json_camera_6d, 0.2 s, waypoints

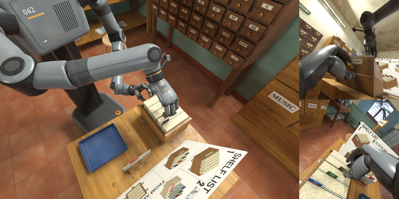R 72 33 575, 3 62 78, 57 63 -53, 28, tips 17 24 124, 25 69 125, 6 69 124, -15 70 121. L -4 -7 739, 58 68 -45, -52 73 44, 31, tips 16 -23 124, 26 -70 125, 6 -70 124, -15 -70 121. Camera 661, 2 -57 -82
{"right": {"position": [0.072, 0.033, 0.575], "rotation": [0.820, -0.462, 0.337, 0.572, 0.630, -0.526], "gripper": 0.028, "thumb": [0.017, 0.024, 0.124], "index": [0.025, 0.069, 0.125], "middle": [0.006, 0.069, 0.124], "ring": [-0.015, 0.070, 0.121]}, "left": {"position": [-0.004, -0.007, 0.739], "rotation": [-0.627, 0.015, -0.779, -0.525, 0.730, 0.437], "gripper": 0.031, "thumb": [0.016, -0.023, 0.124], "index": [0.026, -0.070, 0.125], "middle": [0.006, -0.070, 0.124], "ring": [-0.015, -0.070, 0.121]}}

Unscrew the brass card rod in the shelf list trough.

{"right": {"position": [0.072, 0.033, 0.575], "rotation": [0.820, -0.462, 0.338, 0.572, 0.630, -0.525], "gripper": 0.028, "thumb": [0.016, 0.025, 0.123], "index": [0.025, 0.069, 0.125], "middle": [0.006, 0.070, 0.124], "ring": [-0.015, 0.070, 0.121]}, "left": {"position": [-0.004, -0.006, 0.740], "rotation": [-0.807, 0.371, -0.459, -0.147, 0.628, 0.765], "gripper": 0.031, "thumb": [0.016, -0.022, 0.124], "index": [0.026, -0.071, 0.124], "middle": [0.006, -0.070, 0.124], "ring": [-0.015, -0.070, 0.121]}}
